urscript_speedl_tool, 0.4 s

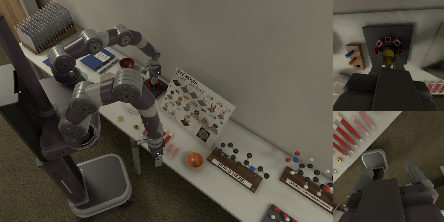R -18 1069 540, 0 100 0, 37 0 -93, 94. L -42 1199 1162, -1 100 -1, 62 0 -79, 32. Base. Camera 1275, 3 80 60, 100 -4 0

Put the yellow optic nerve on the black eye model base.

speedl(in_tool([0.000, 0.000, 0.000, 0.00, 0.00, 0.00]), a=5) # right
rq_move(0) # right
speedl(in_tool([0.001, 0.001, 0.026, 0.00, 0.00, 0.00]), a=5) # left
rq_move(194) # left
set_base([0.000, 0.000, 0.000])
